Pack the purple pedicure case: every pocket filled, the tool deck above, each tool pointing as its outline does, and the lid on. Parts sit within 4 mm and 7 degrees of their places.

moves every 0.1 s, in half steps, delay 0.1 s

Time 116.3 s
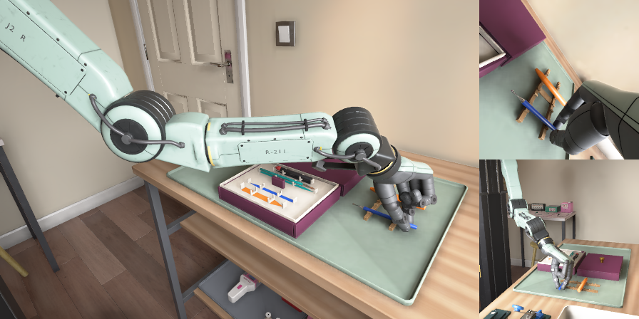C526 R578599368528594479576492565000t519544648i522566650m508553583r487549574e456539363

R500486500
R498468501m500501497r500501498
R498448501
R493436503503498501500r500501498
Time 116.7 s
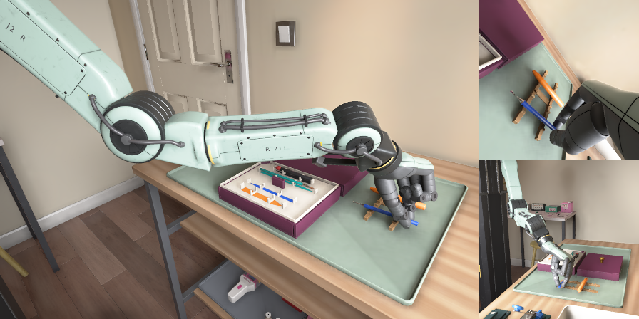C526 R578596368528594479576492565000t519544648i522566650m508553579r487550571e456539363

R471436509508498498500
R449442513510498498500
R430454520512498497500
R411468527512498497500
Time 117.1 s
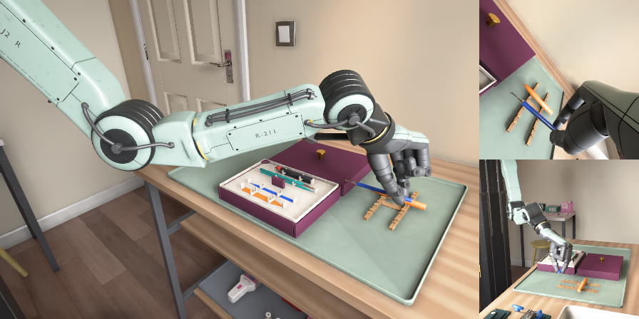C526 R571582370529594483575488566000t519544648i522566650m508554578r487551569e450543363

R398482533511498499500
R393492535
R392500538500500504500
R393502540493502508500
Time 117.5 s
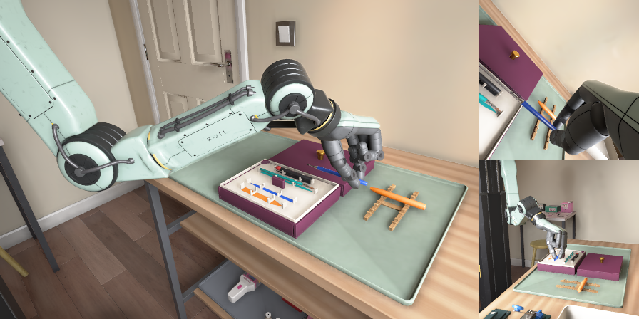C526 R553577376532594490573482565000t519544648i522566650m508554578r487551569e431553365

R399506539486502509500
R409512537485502510500
R425518529486502509500
R448526520487502506500
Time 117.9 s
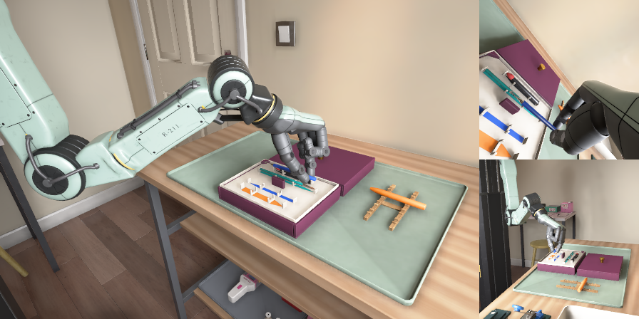C526 R528578385527595482575491565000t519544648i522566650m508554578r487551569e413558369

R468530513
R486528507496500502500
R495520503
R498510501499500503500
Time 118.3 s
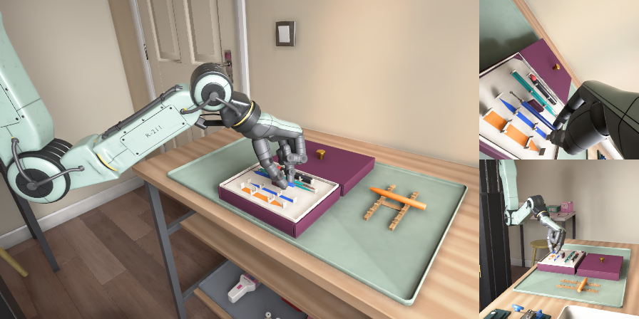C526 R519584388525594475576497565000t519544648i522566650m508554578r487551569e406560369

Rt502506499
hold
hold
R502508499502502499500
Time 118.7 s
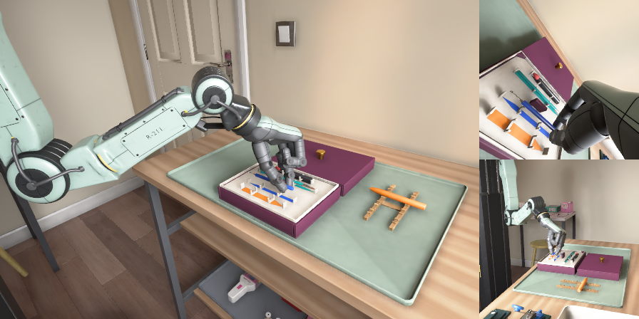C526 R519585388523594475576498565000t520544649i522566650m508554578r487551569e406560369

R504518500
R503524501503502501500
R500524500
R500516500
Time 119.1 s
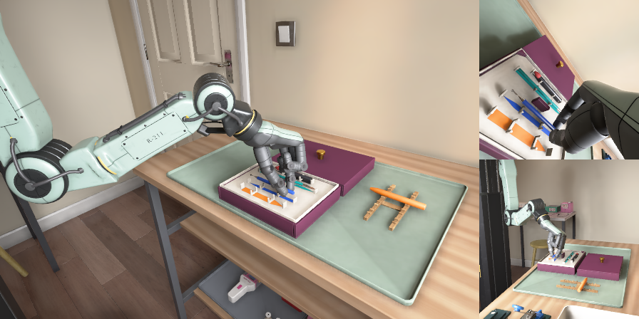C526 R520588388523594476577498564000t520544649i522566650m508554578r487551569e405560369

R500508500
hold
hold
hold
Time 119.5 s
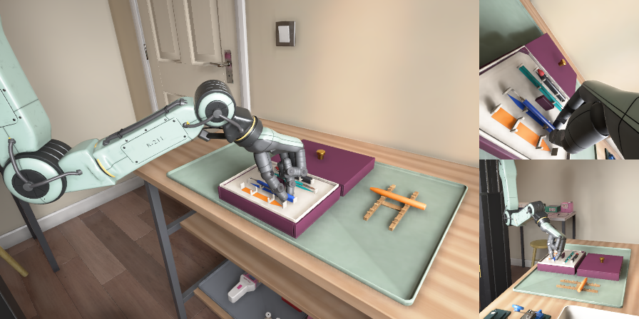C526 R520591388523594476577498564000t520544649i522566650m508554578r487551569e404560369

R500500500496498497500
R498500501494496496500
hold
hold
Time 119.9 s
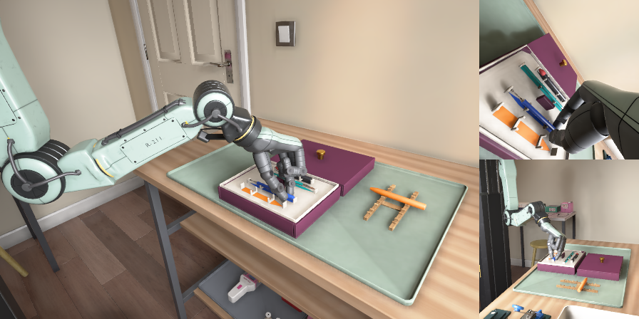C526 R520591388525593474576498565000t520544649i522566650m508554578r487551569e404560369

Rt500507498
hold
hold
Rt500504499i500497499
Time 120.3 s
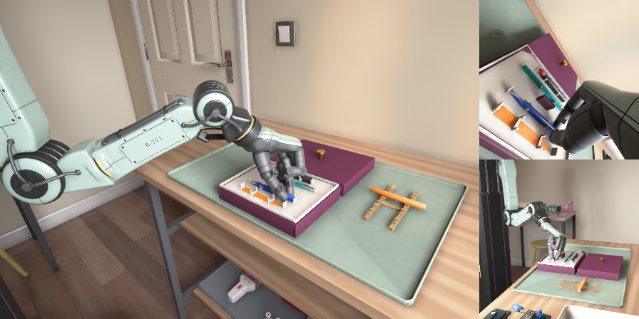C526 R520591388525593474576498565000t520544649i522566650m508554578r487551569e404560369

R500500500500498500500t501500500i500499500
Rt500499500i500501500
hold
Rt500499500i500501500
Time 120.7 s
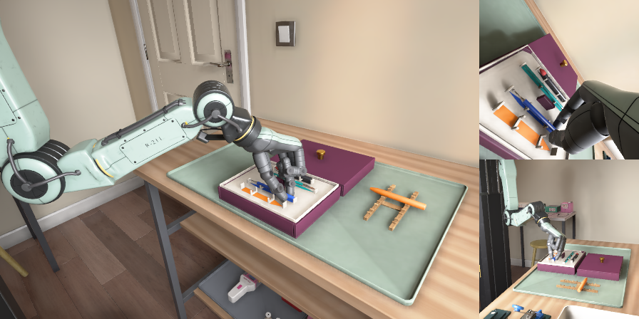C526 R520591388525593474575498566000t520543649i522567650m508554578r487551569e404560369

Rt500499500i500501500
Rt500497500i499503500
Rm500500501r500500501
Rt500499500i500503500m500498504r500499505
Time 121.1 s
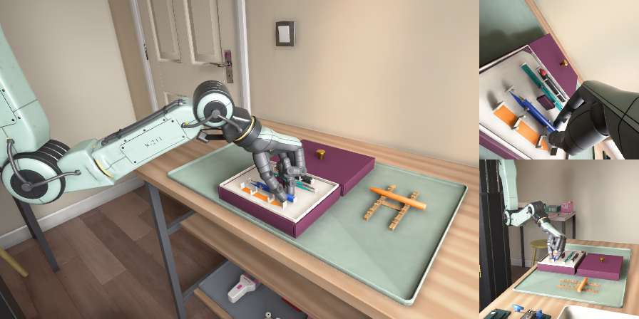C526 R520591388525593474575498566002t520541649i521569650m508554578r487551569e404560369

Ri500502500m500499504r500499506
Rm500497506r500499507
Rm500498505r500499505
Rm500499504r500499504
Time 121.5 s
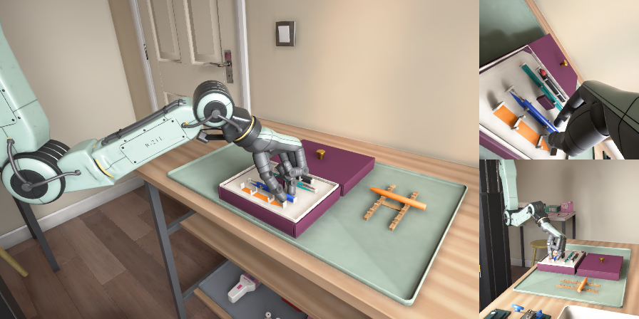C526 R520591388525593474575498566002t520540649i521572650m508551584r487549576e404560369

Rm500500503
Rm500501502
R500492500t500497500i499503500m500501502
R500476500t500494500i499506500
R511460499502500499500m500501501
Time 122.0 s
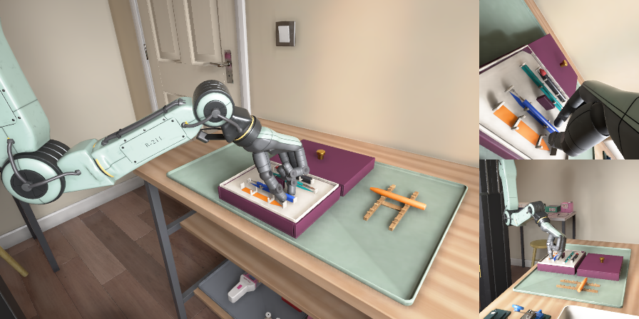C526 R520590388525593474575498566003t520540649i521573650m508551588r487548579e404560369

R530450499508500498500
R562456499517498499500
R595474499525496497500
R617486500526496494500
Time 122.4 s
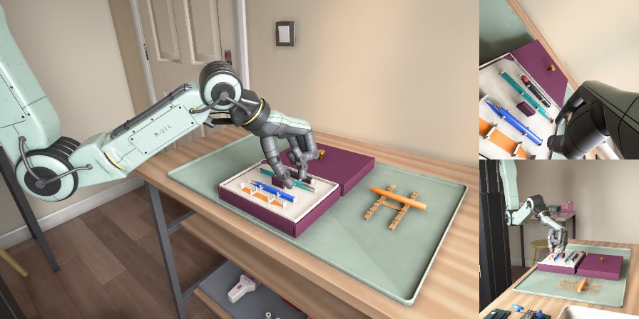C526 R527581388526595481575493566011t520534649i521578650m508552589r487548579e413559369

R624494501521498492500
R621498502
R613500506496500502500
R605500508486502509500
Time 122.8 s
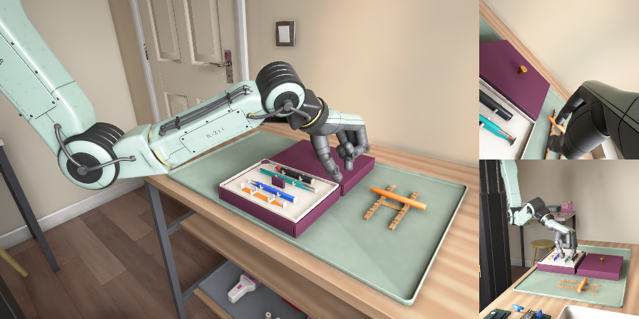C526 R553579389529596495573481566011t520534649i521578650m508552589r487548579e435552368

R593504509485504510500
R578508510485504511500
R565512507485502511500
R556518507487502510500
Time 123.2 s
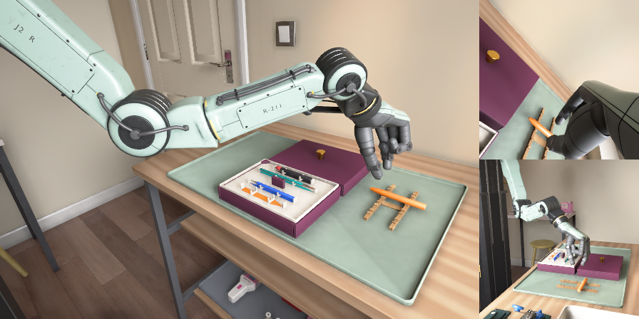C526 R572580390522597486575492566011t520534649i521578650m508552589r487548579e457538371

R541526507490502507500
R521528503493500503500
R505522502496500502500
R499510503
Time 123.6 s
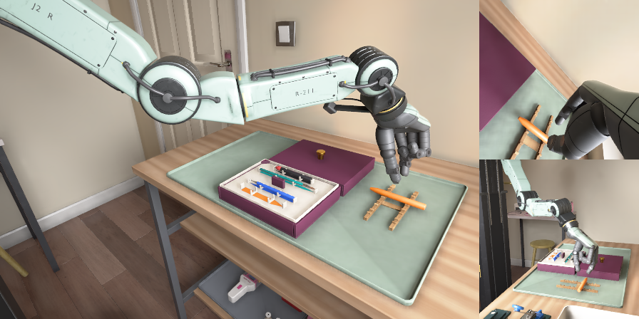C526 R583585391514596477576505565011t520534649i521578650m508552589r487548579e469527374

R498502501
hold
hold
R500510500
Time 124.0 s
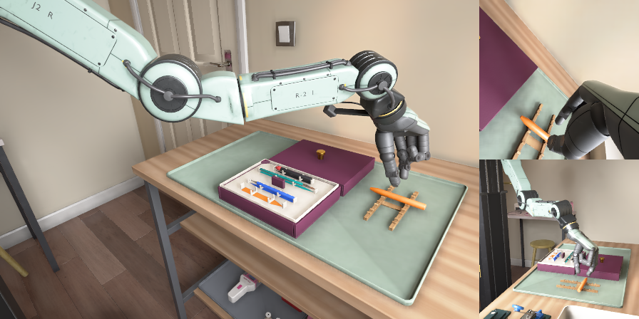C526 R583586391513596477576505565011t520534649i521578650m508552589r487548579e470527374

R502522499
R503536501
R501544502
R498542501
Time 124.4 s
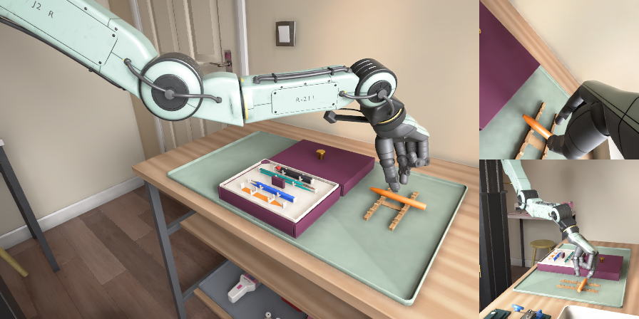C526 R583591391513596477576505565011t520534649i521578650m508552589r487548579e470526374

R500532500
R500520500
R500510500
R500504500
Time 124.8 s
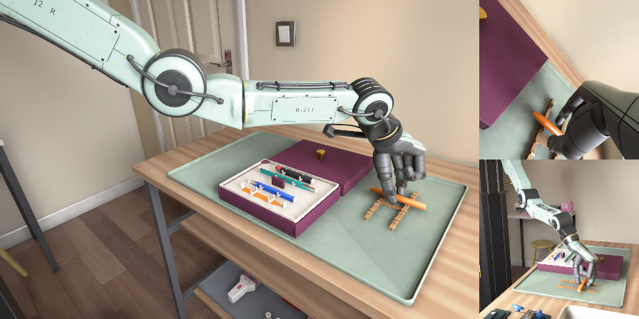C526 R583599391513596477576505565011t520534649i521578650m508552589r487548579e471524374

hold
hold
hold
Rt500505500i500496500
Rt500507500i501495500
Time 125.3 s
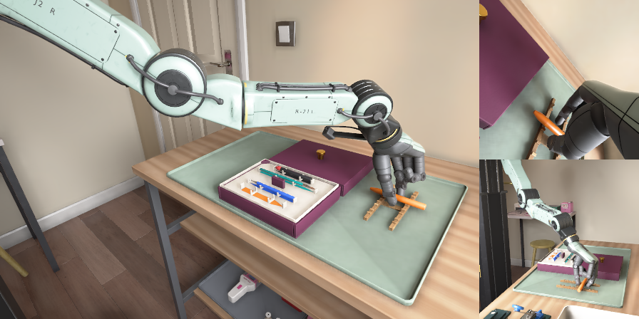C526 R583599391514596477576505565011t520534649i521578650m508552589r487548579e471524374

Ri501495500
Rt500505500i501495500
Rt500505500i500495500
Rt500501500i500498500
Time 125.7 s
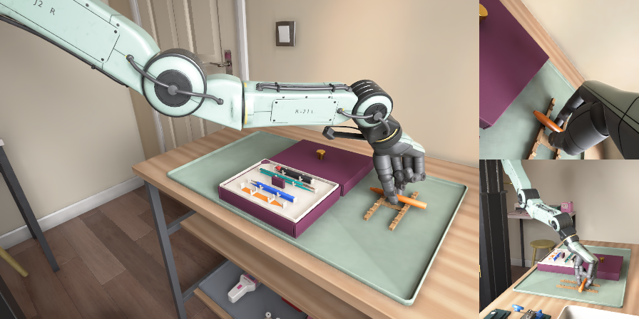C526 R583599391514596477576505565002t520541649i522572651m508552589r487548579e471524374

Rt500504498i500496498m500500499r500500499
Rt501507497i501493497m500499496r500500496
Ri501494498
Rt500507498i501493498m500500496r500500496
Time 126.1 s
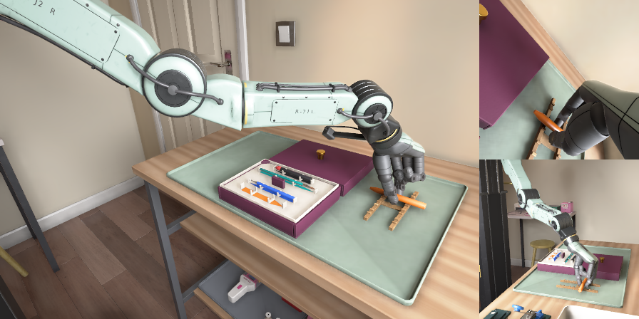C526 R583599391514596477576505565000t520542648i521571650m508552587r487548577e471524374

Rm500500496r500500497
Rm500500496r500500497
Rm500500496r500501497
R500498500
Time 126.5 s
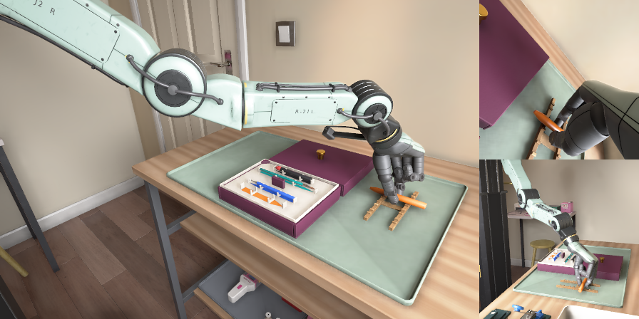C526 R583599391514596477576505565000t519542648i521571650m508552583r487549573e471524374

R500488500m500501497r500501498e500490500
R500476500e500476500
R500464500m500501498r499501498e500466500
R498456501e497464499
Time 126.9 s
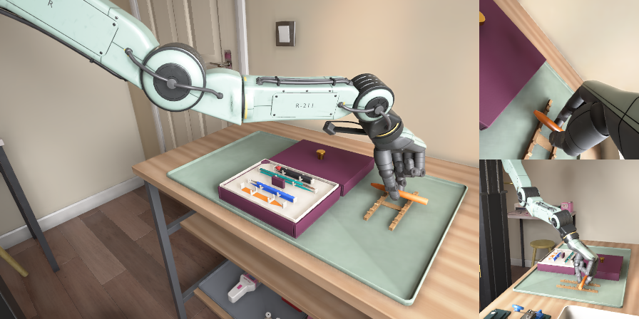C526 R583595391514596477576505565001t519542648i521571650m508553579r487550570e471522374

R500450500e497464499
R500458500e500464500
R500464500e500464500
R500466500e500464500
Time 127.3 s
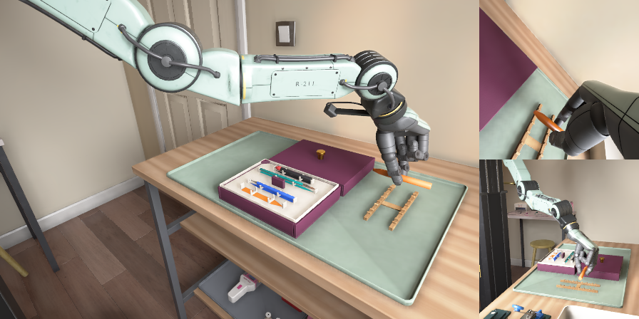C526 R583586391514596477576505565001t519542648i521571650m508553578r486551569e471514374

R500464500e500462500
R500462500e500462500
R500462500e500462500
R500462500e500462500
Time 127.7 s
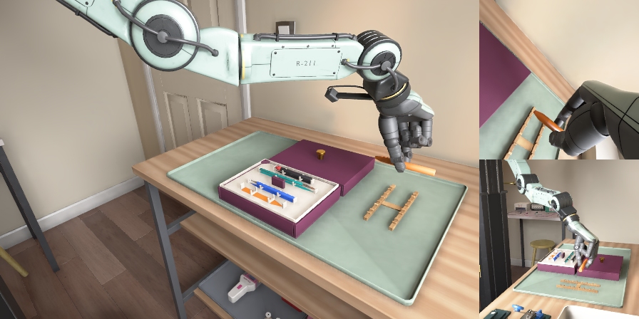C526 R583577391514596477576505565001t519542648i521571650m508553578r486551569e471506374

R500464500e500462500
R498464501e500462500
R498460501e498462501
R500460500e500460500
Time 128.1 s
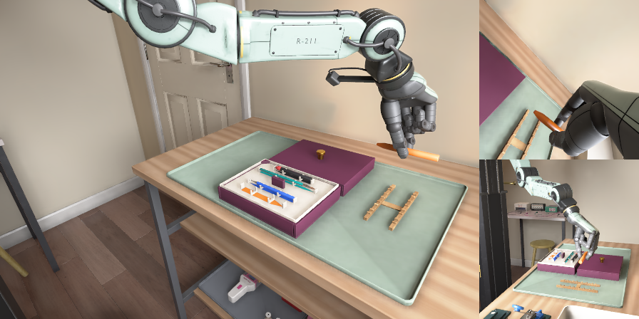C526 R583570391514596477576505565001t519542648i521571650m508553578r486551569e471497374

R500462500e500460500
R500462500e500460500
R500464500e500460500
R500472500e502458499
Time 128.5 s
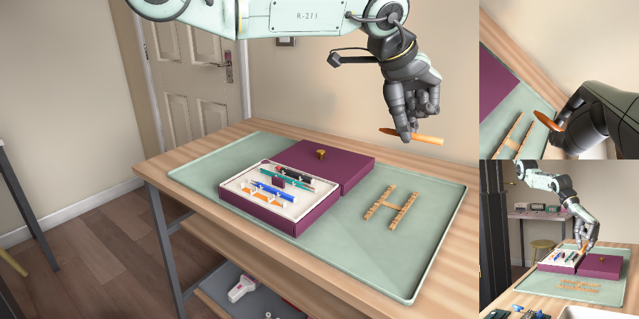C526 R583560391514596477576505565001t519542648i521571650m508553578r486551569e471489374

R500484500e502470499
Re500488500
hold
hold
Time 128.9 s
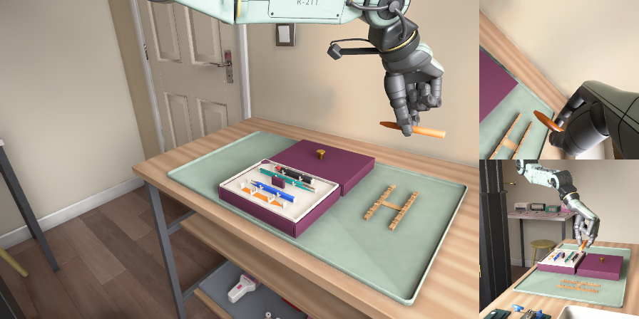C526 R583557391514596477576505565001t519542648i521571650m508553578r486551569e472482374

hold
R488500499504506498500
R478504500508512494500
R466508498512520492500
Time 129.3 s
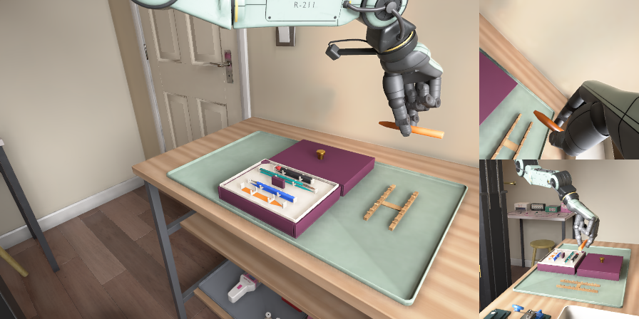C526 R582558391514597478578503562001t519542648i521571650m508553578r486551569e470484374

R459508497515528490500
R452512496519536489500
R447514496523542487500
R448512498523544487500
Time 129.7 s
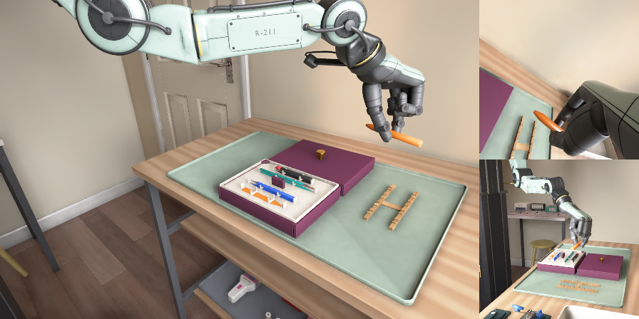C526 R572560391517598488590489542001t519542648i521571650m508553578r486551569e454499373

R453512498523544487500
R457512498522544490500
R460510499519544493500
R462510498517544494500
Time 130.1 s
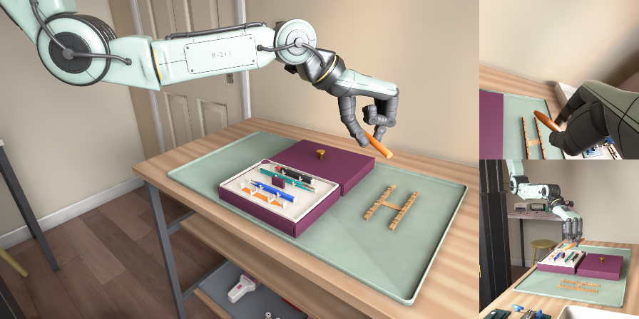C526 R562562391523597498597477507001t519542648i521571650m508553578r486551569e436509373

R463510497517542494500
R464510499518542496500
R462510500516546497500
R462510500517548499500
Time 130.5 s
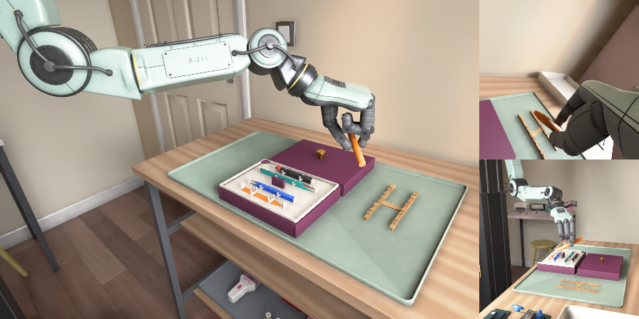C526 R554565390527596503592475471001t519542648i521571650m508553578r486551569e426513374

R462512500518550500500t502507498
R461512501518552500500
R461510501517552503500
R460510499518552505500
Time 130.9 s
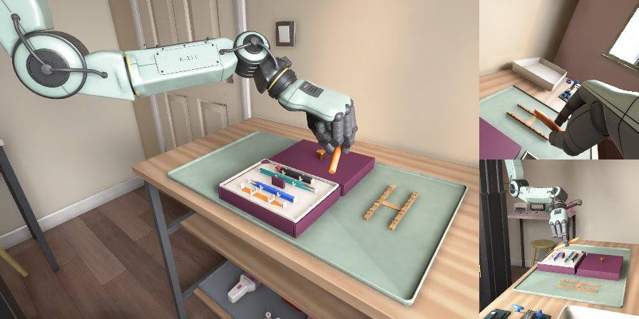C526 R545567390530595505574481435001t520542648i521571650m508553578r486551569e422514377

R461512501519552507500
R461512501518552509500
R462510500519552511500
R462510500519552513500
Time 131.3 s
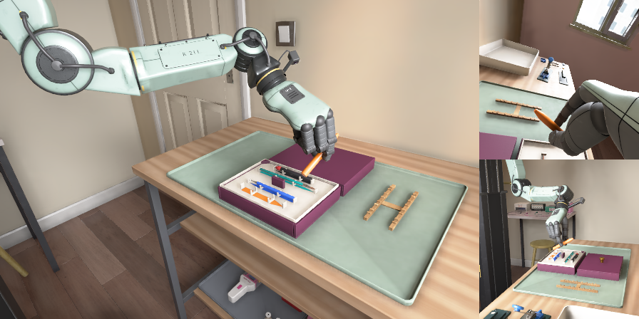C526 R536569390528596507543494410001t520542648i521571650m508553578r486551569e423513379

R461512501520552515500
R461512501519550517500
R460510499520550519500
R460510499521548521500t500506498
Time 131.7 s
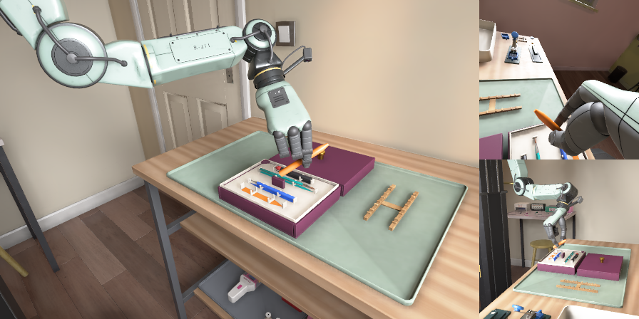C526 R527571390523597512504511401001t520542648i521571650m508553578r486551569e428511382

R460512499522548523500
R460512499525548524500
R457516498524546526500
R457518498524544526500
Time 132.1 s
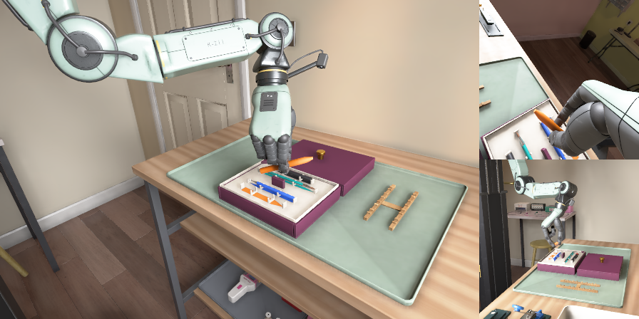C526 R518574390514597521465525409001t520542648i521570650m508553578r486551569e434509381

R457520498524540526500
R462522498521534525500
R469522499517526521500
R478524500512520516500
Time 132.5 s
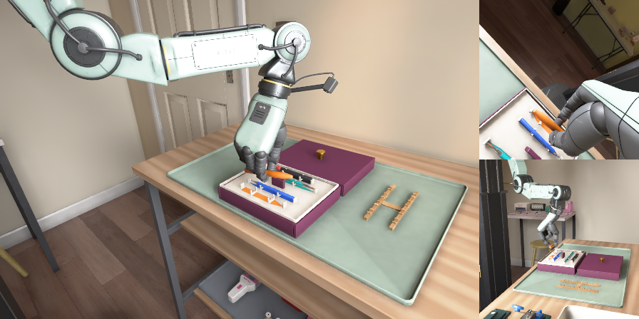C526 R509578390505595532439528426001t520542648i521570650m508553578r486551569e438508378

R488524499510514511500
R496520500505506506500
R498512501502502504500
R500504500
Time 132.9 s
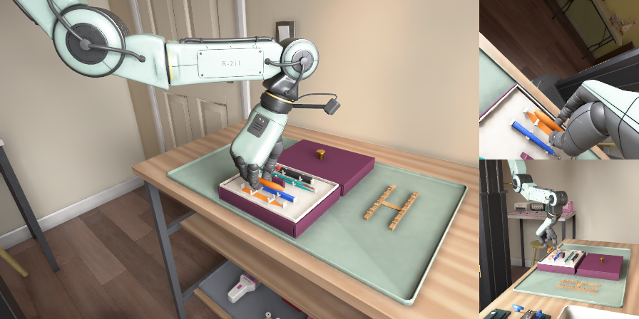C526 R506584390501593538429527435001t520542648i521570650m508553578r486551569e441507376

hold
hold
R500508500503500501500
R500518500503502501500
R502522499
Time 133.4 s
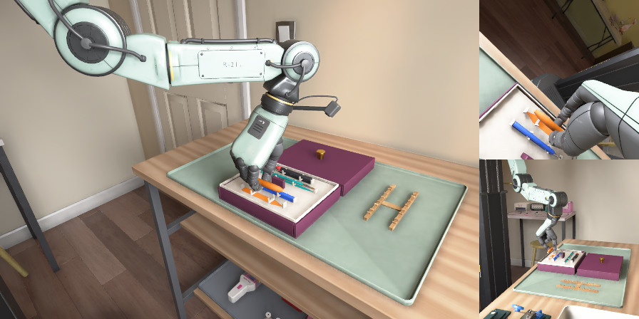C526 R506585390500592538428527436001t520542648i521570650m508553578r486551569e442506376

R500522500
R500516500
hold
R500502500
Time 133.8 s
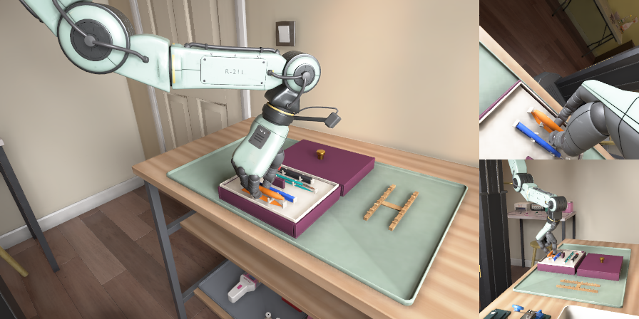C526 R506589390500592539428527436001t520542648i521570650m508553578r486551569e443505376

hold
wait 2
Rt500503499i500497499
Rt500501500i500499500
Rt500499500i500501500
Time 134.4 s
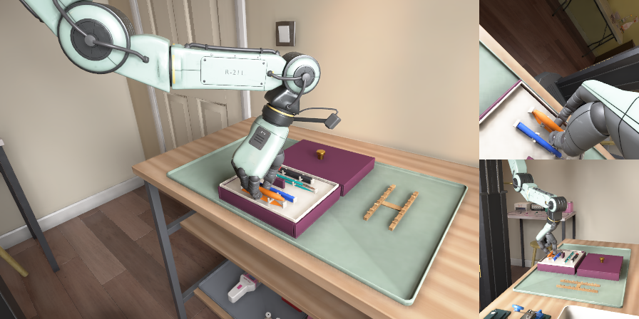C526 R506590390500592539428527436001t520541648i521571650m508553578r486551569e443505376

hold
Rt500499500i500501500
Rt500499500i500501500
Rt500498500i499502500
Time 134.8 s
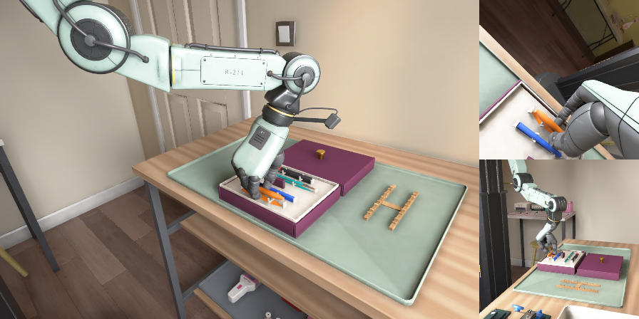C526 R506590390500592539428527436003t519540648i521572650m508553578r486551569e443505376

hold
Ri500501500m500500501r500500501
hold
hold
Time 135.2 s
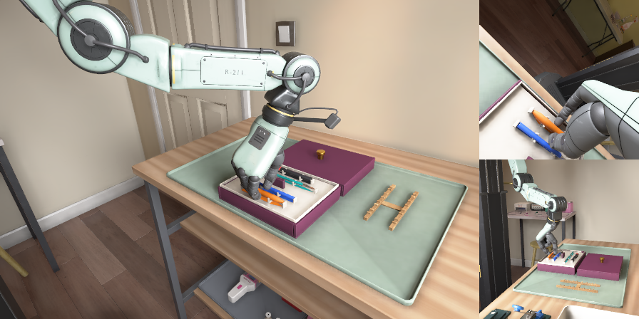C526 R506590390500592539428527436006t519538648i521574650m509553579r486551570e443505376

hold
R500488500
R500478500
R500476500m500500502r500499504
R498480501499498498500i499501500m499501505r500499506
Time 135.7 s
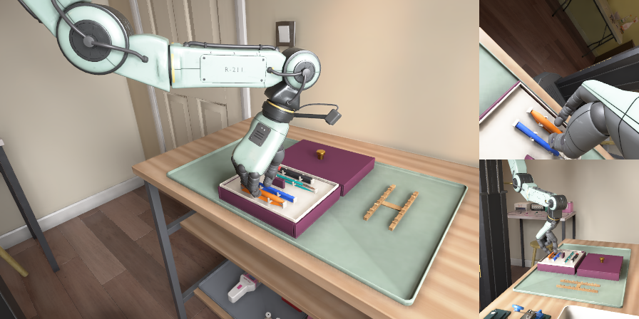C526 R506587390501592539428527436006t519538648i521574650m509553579r486551570e442506376

R498488501t500499500m499499508r501499506
Ri500501500r501499505
Rm500499505r500499504
hold
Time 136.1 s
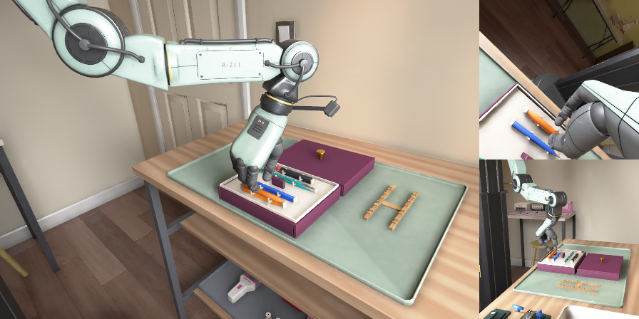C526 R506584390501592538429528436007t519538648i521575650m508552586r487549577e441507376

Rm500500502r500500501
Rt500495502i500507502m500500506
Rt500480503i501520503m499502523
Rt500466502i504536502m498526549
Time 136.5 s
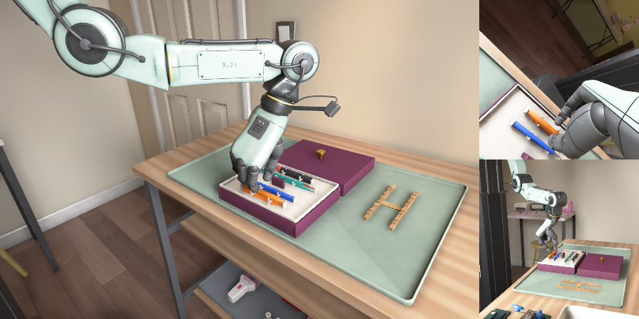C526 R506584390501592538429528436009t519536649i521577651m508552591r487548579e441507376

Rt501462499i508538498m500564552
Rt501470496i507528495m501562532
Rt500483496i506513496m502539508
Rt500492498m501519500
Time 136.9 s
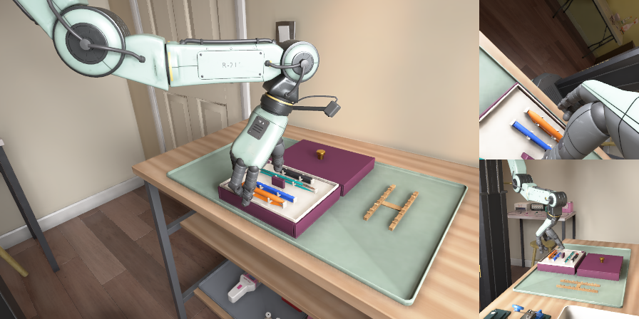C526 R506584390501592538429528436099t520495650i528619651m507607650r487548579e441507376

hold
hold
hold
R505490506497496495500t500502500i500502499m500498500
